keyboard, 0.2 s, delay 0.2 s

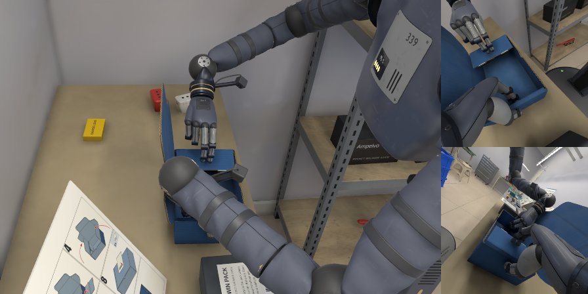R 16 643 774, -1 93 -37, 7 -37 -93, 47, tips 15 17 124, 23 79 126, 6 79 125, -10 41 61, -22 41 55. L 33 683 571, 28 94 -21, 4 -23 -97, 4, tips 15 -32 125, 23 -51 124, 8 -52 123, -10 -43 54, -22 -42 50. Base. Camera 723, 5 63 78, 100 -8 0

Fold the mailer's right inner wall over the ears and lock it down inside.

R> f6 w2 i5 x11 thumb 0 9 -1 middle 0 2 -1 ring 0 1 -2 little 0 1 -2 L> x4
